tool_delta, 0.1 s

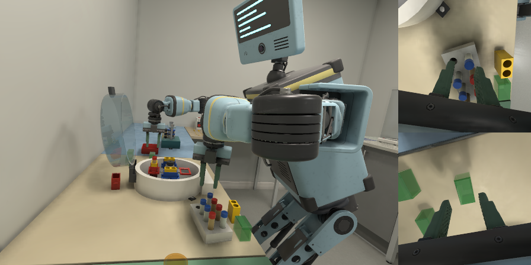R -220 276 1076, 0 100 0, 98 0 18, 44. L 58 260 611, 0 100 1, 98 0 -21, 32. Base. Camera 366, 2 17 99, 99 -10 0

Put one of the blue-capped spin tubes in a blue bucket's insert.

R500500500 L496508503500500500500 B500500500
